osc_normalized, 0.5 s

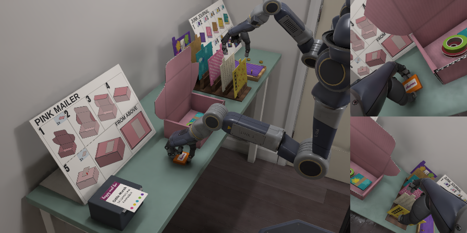R 493 -237 243, 0 0 -100, 100 1 0, 74, tips 15 2 124, 24 91 125, 6 91 126, -10 41 66, -21 39 59. L 510 203 16, 2 0 -100, -100 -9 -2, 40, tips 15 -18 124, 24 -73 126, 7 -73 125, -10 -40 61, -21 -40 55. Base. Camera 75 1045 815, 40 -73 -56, -88 -48 -1

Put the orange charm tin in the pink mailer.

[0.000, 0.000, 0.000, 0.000, 0.000, 0.000, -0.54, 0.000, 0.000, 0.000, 0.000, 0.000, 0.000, 0.000, 0.000, 0.000, 0.000, 0.000, 0.000, 0.000, 0.000, 0.000, 0.037, -0.087, 0.339, 0.006, 0.019, -0.013, 0.48, -0.001, -0.001, -0.006, 0.000, 0.000, 0.000, 0.000, 0.000, 0.000, 0.000, -0.006, -0.019, -0.005, -0.006, -0.023, 0.000, 0.000, 0.000]
